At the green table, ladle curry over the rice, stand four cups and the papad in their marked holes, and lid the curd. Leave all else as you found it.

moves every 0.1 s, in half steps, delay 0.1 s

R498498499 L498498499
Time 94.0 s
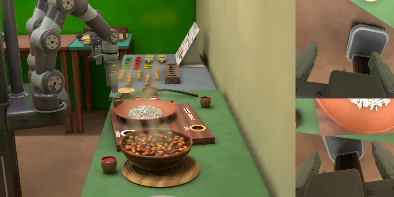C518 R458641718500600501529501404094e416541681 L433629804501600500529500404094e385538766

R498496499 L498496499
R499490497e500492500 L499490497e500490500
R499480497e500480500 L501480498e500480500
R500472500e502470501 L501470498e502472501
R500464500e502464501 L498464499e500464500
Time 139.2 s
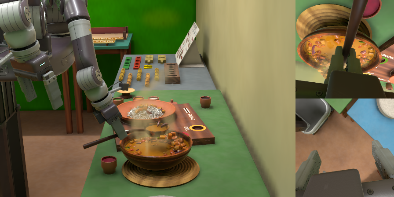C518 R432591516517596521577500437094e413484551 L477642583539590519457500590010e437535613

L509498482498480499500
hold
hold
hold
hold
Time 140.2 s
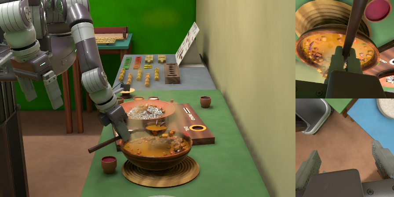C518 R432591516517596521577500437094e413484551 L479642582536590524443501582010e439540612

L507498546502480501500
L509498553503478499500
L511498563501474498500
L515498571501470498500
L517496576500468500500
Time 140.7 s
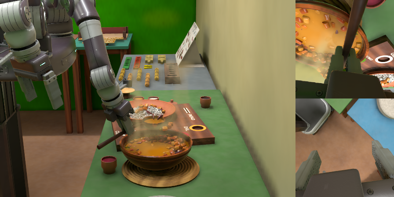C518 R432591516517596521577500437094e413484551 L482643595530590531427501569010e444537615

L518498578500468500500
L519496581501468498500
L521498582503468499500
L522498584503468499500
L525500583500468500500
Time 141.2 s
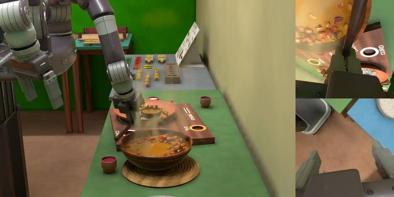C518 R432591517517596521577500437094e413484551 L487643616519591538410500544010e453532623

L529502583500468500500
L529504587503466499500
L531504588503466499500
L530502590501466498500
L532502593501466498500
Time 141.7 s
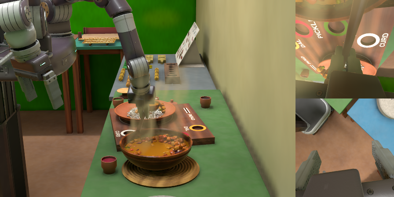C518 R432591516517596521577500437094e413484551 L495644639506591542401500514010e465531635

L532502593503468499500
L531504594500468500500
L530502592499468497500
L526496580496472494500
L521490565491478490500
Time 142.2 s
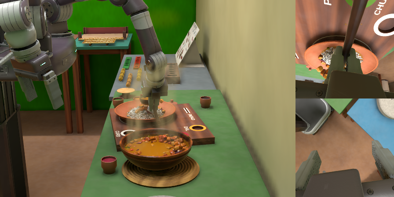C518 R432591517517596521577500437094e413484551 L504645664494591540401501484010e476532652

L514482545484484485500
L507478526480490481500
L501472513475494477500
L498470510473496476500
L497470512473496476500
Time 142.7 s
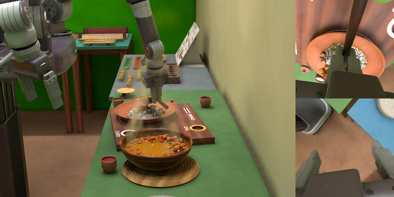C518 R432591516517596521577500437094e413484551 L507640672507597522405513471010e477522665

L497470514473496476500
L492470514473494476500
L490470515473494476500
L485472516474496474500
L482474517474496474500
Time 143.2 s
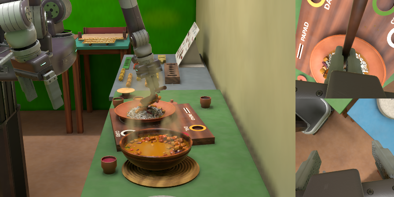C518 R432591517517596521577500437094e413484551 L506633675529596498411526462010e463514678

L481474520474496474500
L481474520474496474500e434508536
Re499504502 L481476520474496474500e458500535
L483478521474496474500e479498537
L482478523474496474500
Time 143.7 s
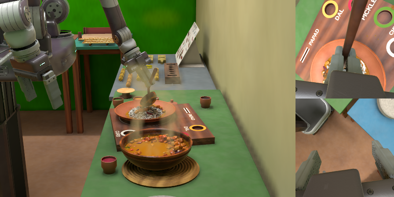C518 R432591517517596521577500437094e413485551 L501626680552582477420537452010e443515688

L479478524474496472500
L478482523474496472500
L476484523473496472500
L476488523474496472500
L476490523474496472500
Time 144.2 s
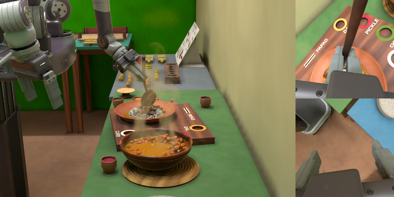C518 R432591517517596521577500437094e413484551 L496620686571559463433543440010e441518700

L475490524473496472500
L473492524475496471500
Re500502500 L473496524475496471500e514570598
L474498522475496471500e513576602
Re500498500 L473502524475496471500e486584578
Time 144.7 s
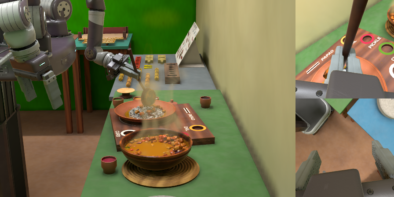C518 R432591516517596522577500437094e413484551 L488618692585529456447544428010e441531719

L471502523475496471500
L470504520475496471500
L471510518475496471500
L473510519476496469500
L475512520477494471500
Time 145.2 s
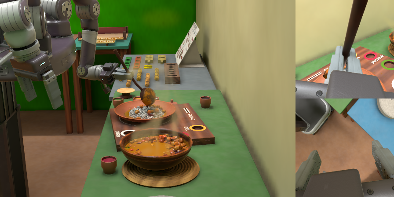C518 R432591517517596521577500437094e413484551 L481620698590493456462539416010e434554733

L475514518477494471500
L476514516479496472500
L485510509487498484500
hold
hold
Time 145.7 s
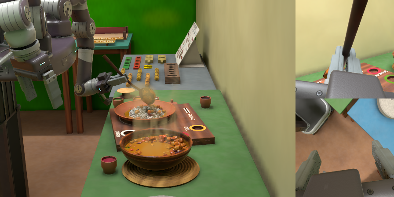C518 R432590517517596521577500437094e413484551 L475623702587468462472532410010e428574734

L501498498500500500500
hold
hold
hold
hold
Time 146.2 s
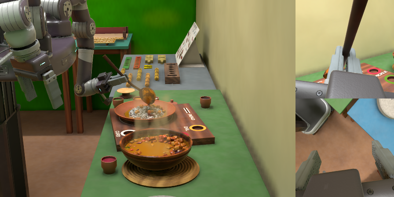C518 R432591517517596521577500437094e413484551 L475623702587468462472532409010e428574734

L500500500
L501500498
hold
hold
hold
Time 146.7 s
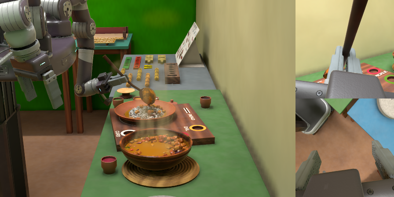C518 R432591517517596521577500437094e413484551 L475623702587468462472532410010e428574733

hold
hold
hold
hold
hold
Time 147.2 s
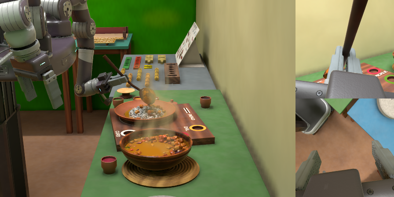C518 R432591517517596521577500437094e413484551 L475623702587468462472532410010e428574733

hold
hold
hold
hold
hold
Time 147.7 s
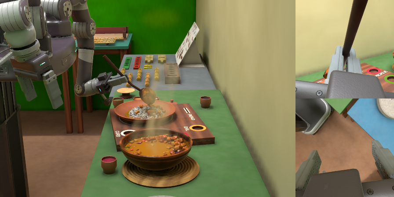C518 R432591517517596521577500437094e413484551 L475623702587468462472532409010e428574733

L511490494510500513500
L522482487518502525500
L526480483523504529500
L526484478525506529500
L526486478525506529500
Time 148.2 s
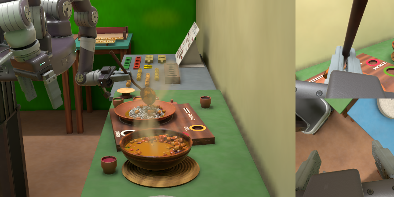C518 R432591517517596521577500437094e413484551 L480620699590488458465538414010e431562734

L525486480522506531500
L528490479522506531500
L528492479525504529500
L526494478525504529500
L524496477523504529500
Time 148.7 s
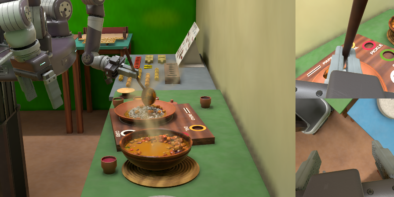C518 R432591517517596521577500437094e413484551 L488617693587524456450544425010e441538727

L527498476523504529500
L526500478525504529500
L524504477525506529500
L524506477526506528500
L523508479526504528500
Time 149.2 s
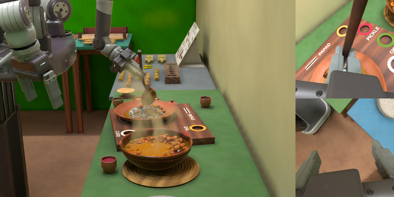C518 R432591517517596521577500437094e413484551 L495618687574555461435543437010e450519711

L523508481525504529500
L520510482525502529500
L522512483525500529500
L519514486523498529500
L519516490522498531500
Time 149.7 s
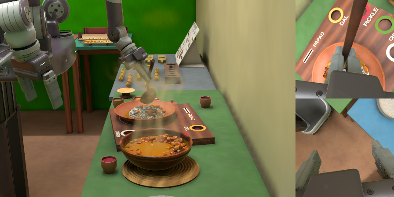C518 R432591517517596521577500437094e413484551 L501621681555580475423537448010e454508695

L517518494522496531500
L517518496522494531500
L516518498520490530500
L516520502520488530500
L515522506520488530500
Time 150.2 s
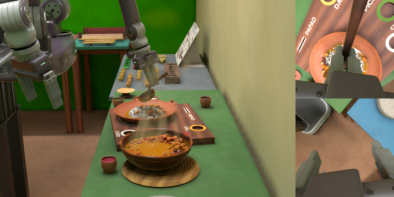C518 R432591517517596521577500437094e413484551 L506626679530595495418523448010e462507684

L514522508520488530500
L515522510520488530500
L513524512520488530500
L508526512519486527500
L505526515519486527500
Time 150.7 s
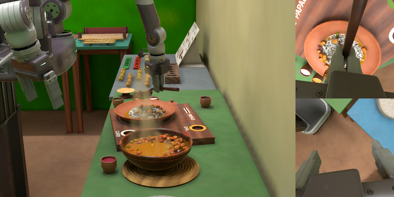C518 R432591516517596521577500437094e413484551 L509634681502599514419510442010e477513677

L503526519519486527500
L499522523515484526500
L489514532508480516500
L481504542503476508500
L475496550498472499500
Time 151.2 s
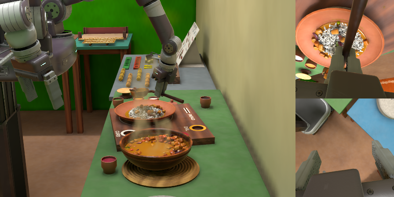C518 R432591516517596521577500437094e413484551 L509639687478594524428501430010e484527676

L470490557495468496500
L472492560496464498500
L477500557500464504500
L480508555503466508500
L480512555506466511500
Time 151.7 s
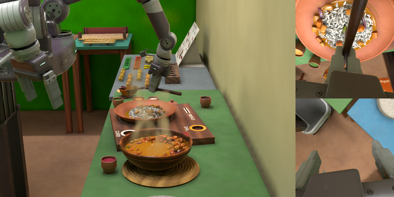C518 R432591517517596521577500437094e413484551 L502639702471595515453499412010e483525689

L480512555507464514500
L477512551507466514500
L484508534503480508500
L492502514501494503500
hold
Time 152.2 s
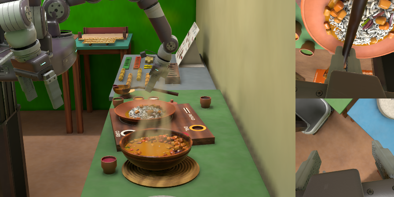C518 R432591517517596521577500437094e413484551 L498642713459591509477499403010e484532700

hold
hold
hold
B501502500
B503509500
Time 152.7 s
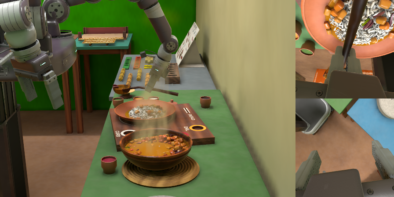C518 R432591517517596521577500437094e413484551 L498642713459591510477500403010e484532700

B506519500
B510529500
B513537500
B516545500
B519553500
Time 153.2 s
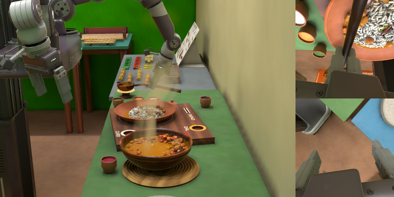C518 R437591530517596521577500437094e417484563 L503642727459591510477500403010e488533711

B521559500
B522563500
B522565500
B522565500
B522564501
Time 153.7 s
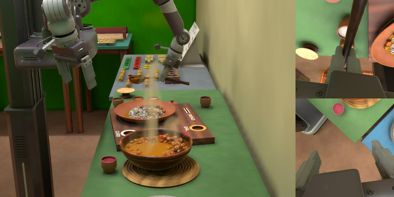C518 R450591562517596521577500437094e429484593 L516642759459591510477500403010e500533742

B522562501
B521559500
B519553500
B516546500
B513539500
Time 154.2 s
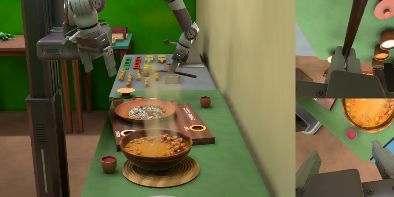C518 R462590594517596521578500437094e441484625 L527642790459591509477499403010e512532774

B510529500
B507519500
B503510500
hold
hold
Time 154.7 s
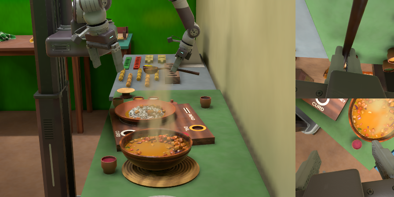C518 R466590605517596521577500437094e446484639 L531642802459591509477500403010e517532787

hold
hold
hold
L499500502
hold
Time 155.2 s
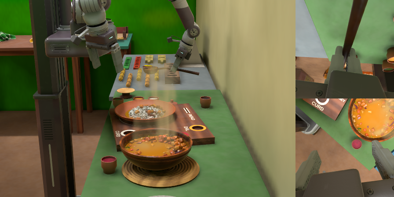C518 R466591604517596521577500437094e446484639 L531642801459591510477500403010e517532787

hold
L497534501
L497572501
L499590502
L499588502501502498500
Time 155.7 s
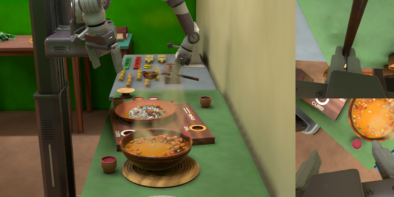C518 R465591604517596521577500437094e446484639 L531652801458590509477500403010e518539788

L498582504
L497572501
L497550501
L497532501501500498532
L499514502
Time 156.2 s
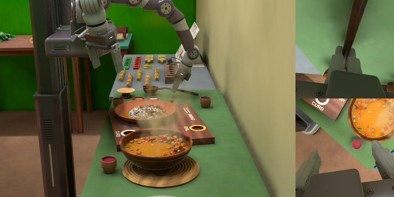C518 R465591604517596521577500437094e446484639 L531670801458590510476500403010e518559788

hold
L500500500
hold
hold
hold
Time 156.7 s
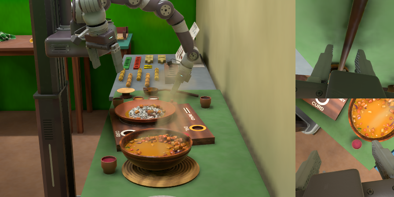C518 R465591604517596521577500437094e446484639 L531671801459591510476500403042e518561788

hold
hold
L497498501
hold
hold
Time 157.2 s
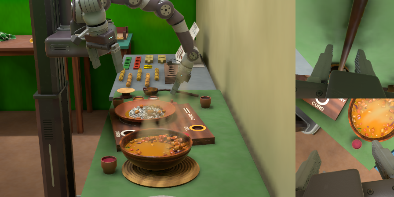C518 R465591604517596521577500437094e446484639 L531671801459591510476500403042e518561788

L499498502
hold
hold
hold
L503462499
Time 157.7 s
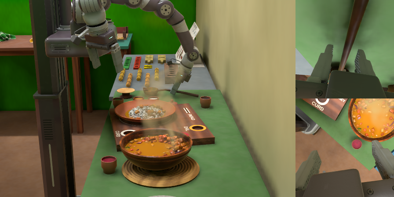C518 R465591604517596521577500437094e446484639 L531671801459591510476500403042e518561788

L503428499
L483420500
L455430504499500502534
L435438506
L425440509499498502500
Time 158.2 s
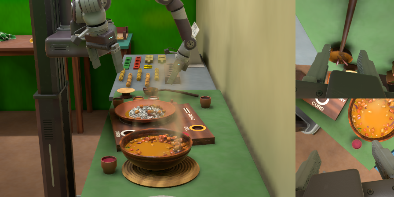C518 R465591604517596521577500437094e446484639 L526655801459591510476500403066e518544788

L421442509
L426446507500498500500
L451466504
L480486503
hold
